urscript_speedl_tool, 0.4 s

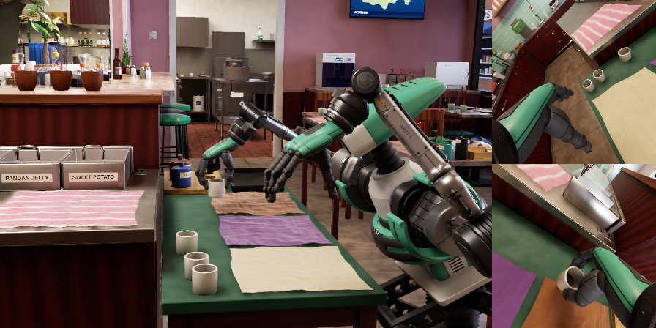R -80 350 1569, 1 100 -2, -100 0 -5, 41, tips 15 17 124, 24 73 125, 7 73 125, -10 43 56, -22 41 51. L 105 237 997, -1 100 0, 99 1 13, 96, tips 15 12 123, 21 -106 124, 4 -106 125, -13 -107 122, -28 -104 102. Base. Camera 432, 0 18 98, 100 -2 0

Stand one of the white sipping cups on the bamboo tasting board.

speedl(in_tool([-0.212, 0.003, -0.006, -0.01, 0.01, 0.14]), a=5) # right
rq_move(186) # right
set_thumb([0.000, 0.000, 0.000]) # right
set_index([0.000, 0.000, 0.000]) # right
set_middle([0.000, 0.000, 0.000]) # right
set_ring([0.000, 0.000, 0.000]) # right
set_little([0.000, 0.000, 0.000]) # right
speedl(in_tool([0.000, 0.000, 0.000, 0.00, 0.00, 0.00]), a=5) # left
rq_move(0) # left
set_thumb([0.000, 0.000, 0.000]) # left
set_index([0.000, 0.000, 0.000]) # left
set_middle([0.000, 0.000, 0.000]) # left
set_ring([0.000, 0.000, 0.000]) # left
set_little([0.000, 0.000, 0.000]) # left
set_base([0.000, 0.000, 0.000])
